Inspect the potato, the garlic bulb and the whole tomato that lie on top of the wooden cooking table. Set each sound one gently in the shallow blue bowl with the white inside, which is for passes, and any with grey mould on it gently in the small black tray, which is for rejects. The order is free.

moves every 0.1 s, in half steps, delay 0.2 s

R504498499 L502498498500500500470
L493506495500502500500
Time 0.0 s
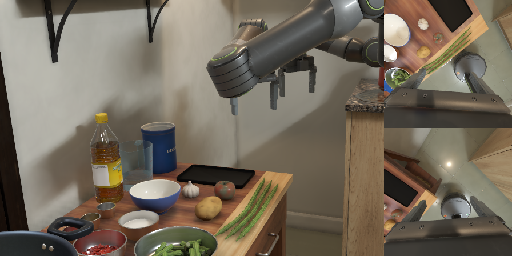C515 R592590660500600500594500534110e647551613 L542582569500600500594500534110e523543501

L478516487500504500500
L464528481502512500500
L455536478504524501500
L449540475504532501500
L449538475504534501500
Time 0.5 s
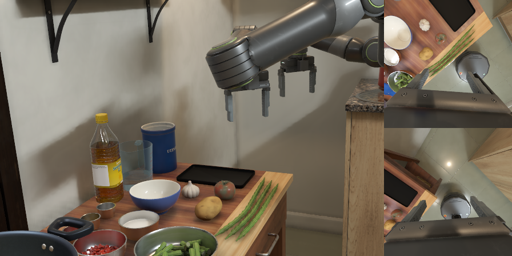C515 R592590660500600500594500534110e647550613 L534589566501600501597499524080e522535494

L451538477504534501500
L451538477504532501500
L451538477504532501500
L453538477504534501500
L455542478504534501500
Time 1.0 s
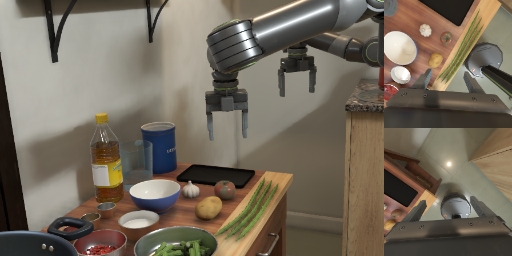C515 R592590660500600500594500534110e647550613 L518601560502600504599498489080e523527487

L459546478504534503500
L464552483504534503500
L472556486504534501500
L477560491504534501500
L484566496502532500500
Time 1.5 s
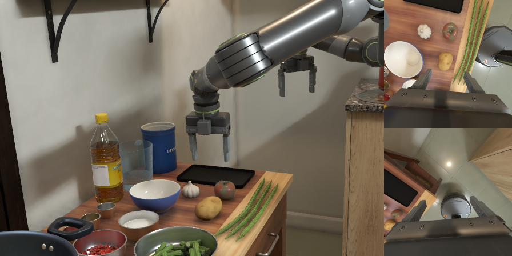C515 R592590660500600500594500534110e647550613 L508614555504600507592499461080e528538485

L496560497502522500500
L502546500502512502500
L502528500
hold
hold
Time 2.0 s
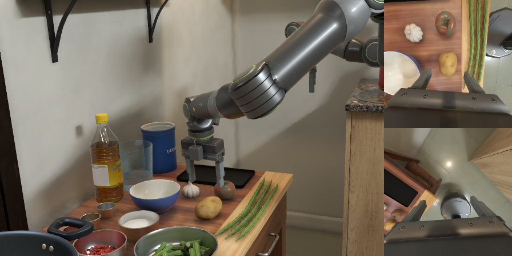C515 R592590660500600500594500534110e647550613 L506629555505600507584500445080e534553488

hold
L502498498500500500500
L502502498500500500497
L504522499
L504544499
L504562501
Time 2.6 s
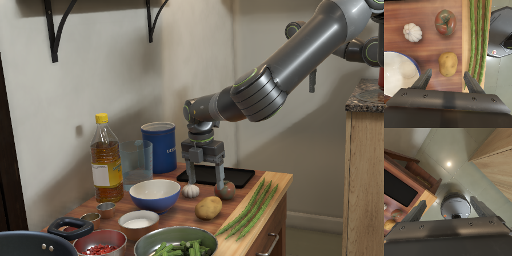C515 R592590660500600500594500534110e647550613 L506630555505600507583500445080e536555488

L504568503500500502497
L504554503
L504534503500500500497
L504516499
L502502498
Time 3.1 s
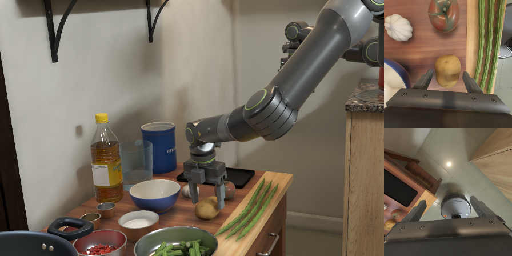C515 R592590660500600500594500534110e647550613 L506646556505600507584500445071e542566494

hold
L502496500500500502497
hold
L502498498500498500497
hold
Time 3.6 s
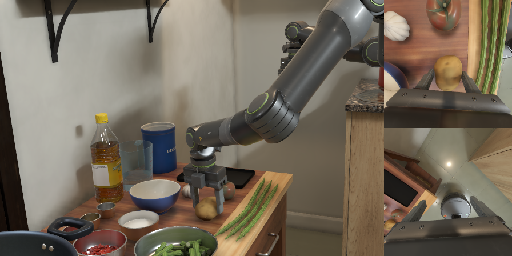C515 R592590660500600500594500534110e647550613 L506647556505600507583500445068e543567494

L502498498500500500497
hold
L502498498500500500497
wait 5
L505496497
hold
hold
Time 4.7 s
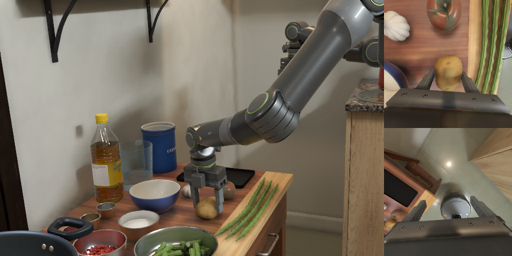C515 R592590660501600500594500534110e647550613 L507647555505600507584500446065e543567494

L502492500
L502476500
L502458498502498502500
L496440499503488508500
L488430502504478515500
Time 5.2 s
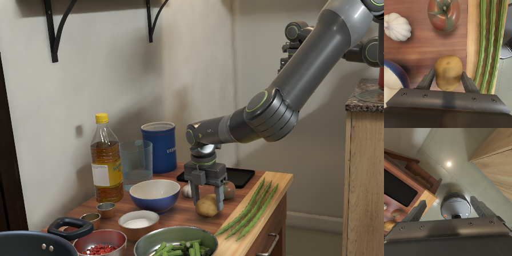C515 R592590660501600500594500534110e647550613 L507643555504600508584501446065e541564492

L471434508504474517500
L458448514504474515500
L458464514505480511500
L466478511503490508500
L481488505501496504500
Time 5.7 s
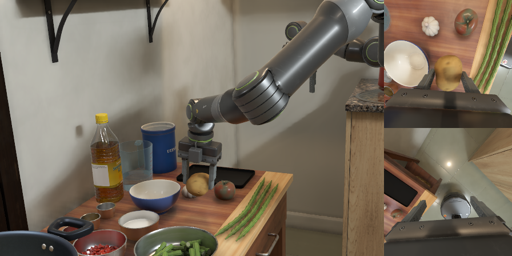C515 R592590660501600500594500534110e647550613 L498628558489599510593514466065e534554489

hold
hold
hold
L483498506499494504500
L460498513501488508500
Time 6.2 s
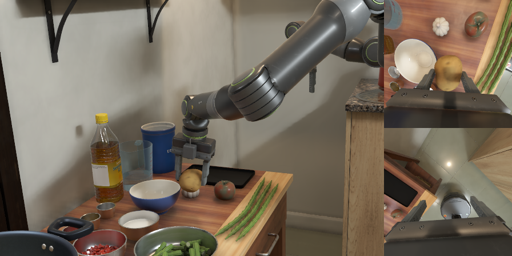C515 R592590660500600500594500534110e647551613 L495627559487599511593515467065e534553489

L447496517502482512500
L441498518504474517500
L439500520505470519500
L437502518505472519500
R505498497 L439510516503472519500
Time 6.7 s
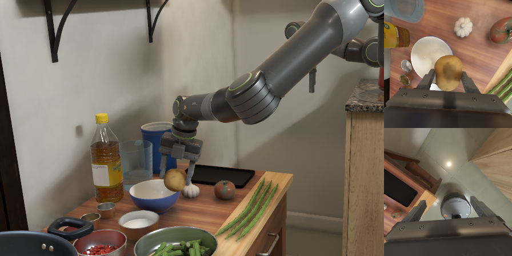C515 R592590660501600500594500534110e647551613 L478628564472595509595529490065e533557498

L443518516503472519500
L452534514504476517500
L462548511502482512500
L483548506501490506500
L498540502
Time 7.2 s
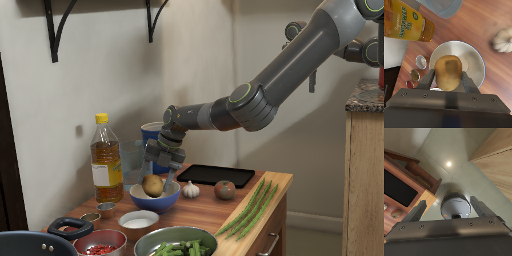C515 R592590660500600500594500534110e647551613 L465636568458591504591541510065e535566513

L503530496
L504520499502500502508
L504508499
L504500499
hold
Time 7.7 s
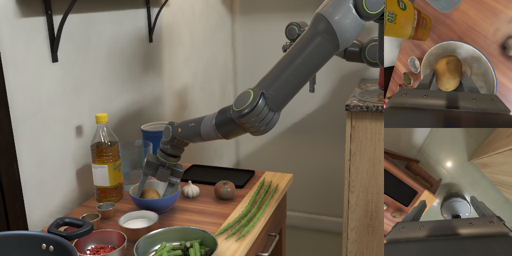C515 R592590660500600500594500534110e647551613 L464645569457590504590542512065e537569518

hold
hold
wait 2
L510478497
L523456497
L535438495500496498500
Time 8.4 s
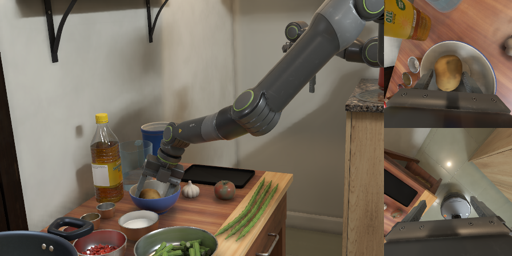C515 R592591660501600500594500534110e647551613 L465643568457590504590542511073e537569516

L543432496503492494508
L554446503505482491500
L563466511508474485500
L568484517508470483500
L570494520508470483500
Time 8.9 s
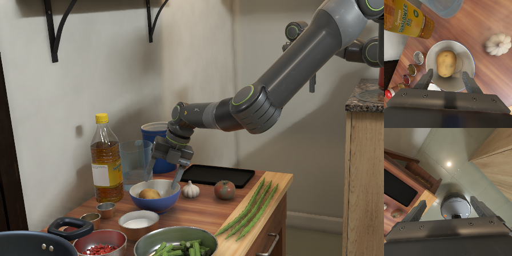C515 R592590660501600500594500534110e647551613 L477629569463593502590536524081e535564506

L572498522508470483500
L572500520508470483500
L572502522508470483500
L572502522508470483500
L572500522508470485500
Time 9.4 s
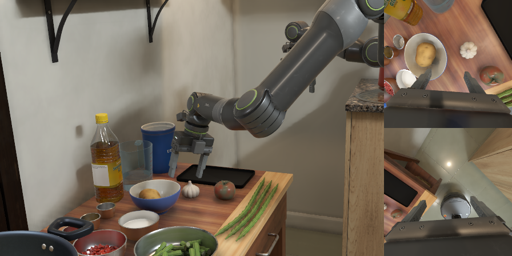C515 R592590660501600500594500534110e647551613 L495629574476597501584520549081e539569507

L570500522508470485500
L572502522508470483500
L571502524508472485500
L560500520505482491500
L544498514503492494500
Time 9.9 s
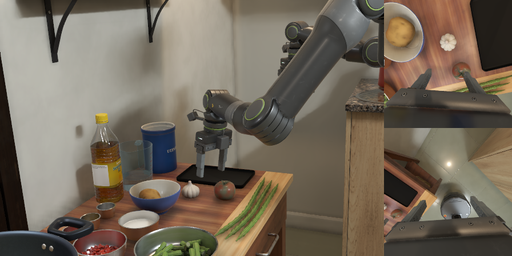C515 R592590660501600500594500534110e647551613 L514630581490599504568504573081e545575510

L525498506
hold
L502500498
hold
hold
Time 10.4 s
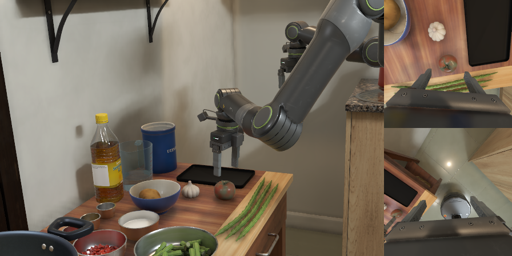C515 R592590660500600500594500534110e647550613 L522630584494600505564500577081e548577511

hold
L500520500502500502497
L498544502
L498562502
L497568504
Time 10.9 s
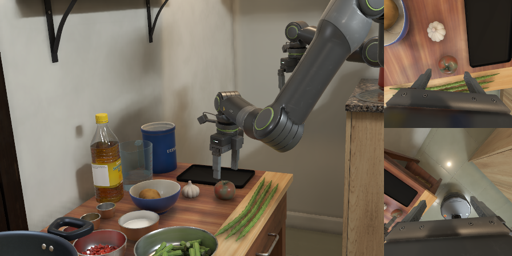C515 R592590660500600500594500534110e647551613 L521635584493600506564500577081e550579512

L497556504500500502497
L500536502
L502516500500500500497
hold
L502498498
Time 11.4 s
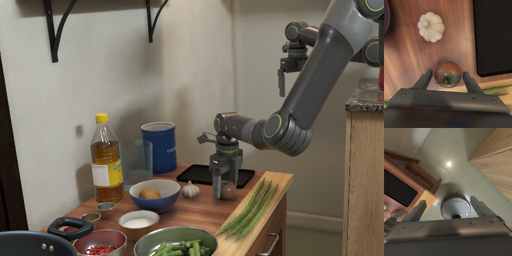C515 R592590660500600500594500534110e647551613 L520648585493600505564500577073e555583516

L502498498502500500497
hold
L502498498500500500497
hold
L502498498500500502497
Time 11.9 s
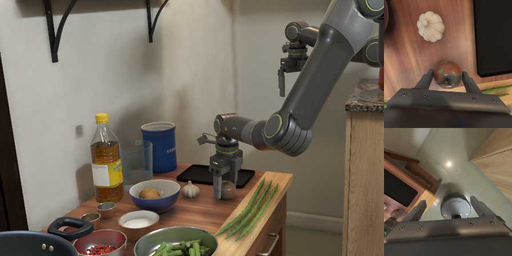C515 R592590660500600500594500534110e647551613 L520648585493600506564500577067e555583516

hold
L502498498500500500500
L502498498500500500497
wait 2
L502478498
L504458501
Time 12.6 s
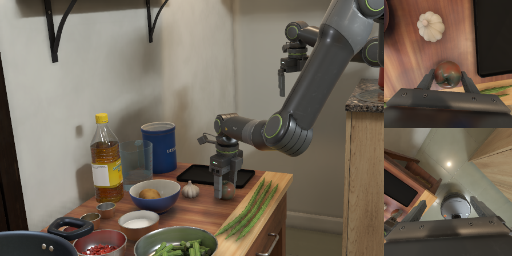C515 R592590660500600500594500534110e647550613 L520648585493600506564500577063e555583515

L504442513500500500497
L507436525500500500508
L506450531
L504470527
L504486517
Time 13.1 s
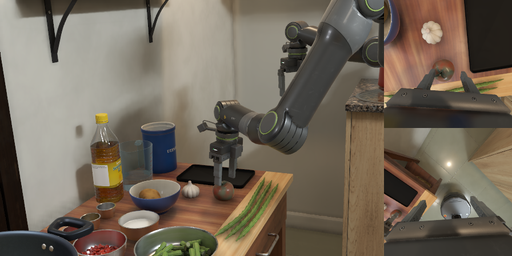C515 R592590660500600500594500534110e647551613 L521635589493600506564500577063e551581517

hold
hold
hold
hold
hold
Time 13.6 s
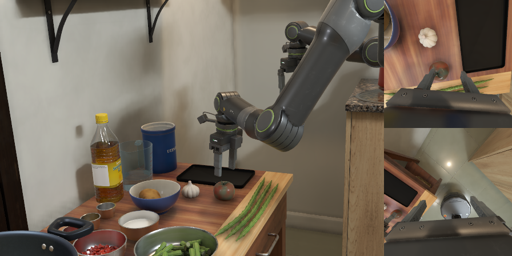C515 R592590660500600500594500534110e647551613 L521634592493600506564500577063e551581519

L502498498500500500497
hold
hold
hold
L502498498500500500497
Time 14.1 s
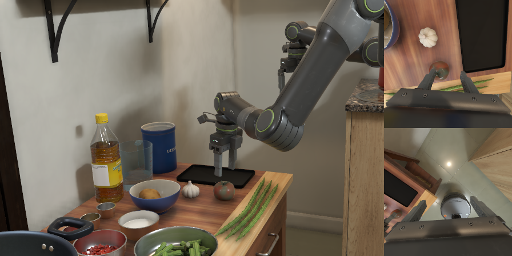C515 R592590660501600500594500534110e647551613 L521634591493600506564500577058e551581519

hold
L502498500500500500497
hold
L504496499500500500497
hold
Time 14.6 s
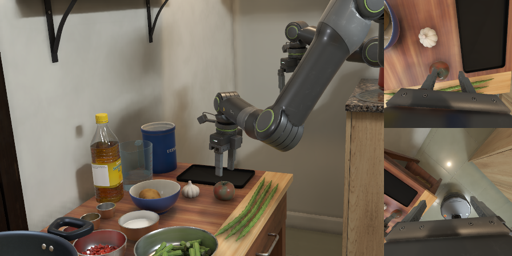C515 R592590660500600500594500534110e647551613 L521634592493600506564500577052e551581519

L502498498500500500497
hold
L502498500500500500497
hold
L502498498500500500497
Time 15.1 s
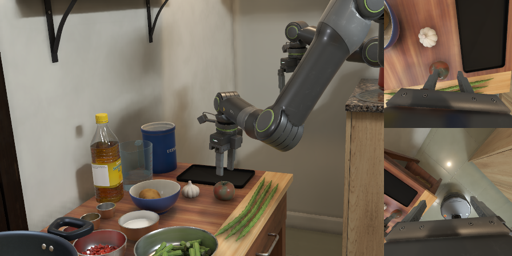C515 R592590660500600500594500534110e647551613 L521634592493600506564500577043e551581520

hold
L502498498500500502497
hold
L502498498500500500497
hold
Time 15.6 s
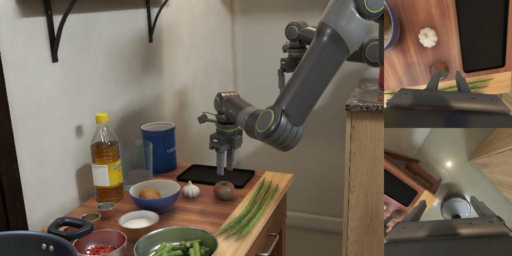C515 R592590660500600500594500534110e647551613 L521634592493600505564500577037e551581520

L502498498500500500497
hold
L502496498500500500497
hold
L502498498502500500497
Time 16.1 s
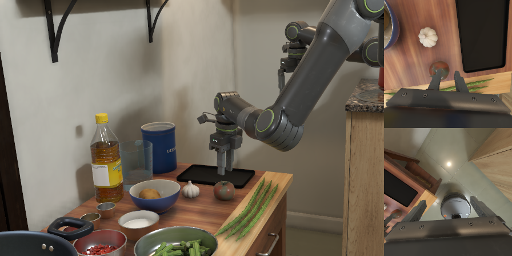C515 R592590660500600500594500534110e647551613 L521634591493600505564500577028e551581520

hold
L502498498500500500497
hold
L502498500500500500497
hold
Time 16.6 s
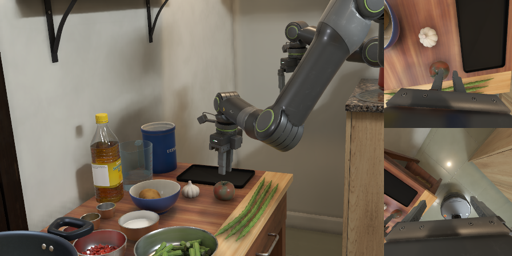C515 R592590660500600500594500534110e647551613 L521634591493600506564500577019e551580519

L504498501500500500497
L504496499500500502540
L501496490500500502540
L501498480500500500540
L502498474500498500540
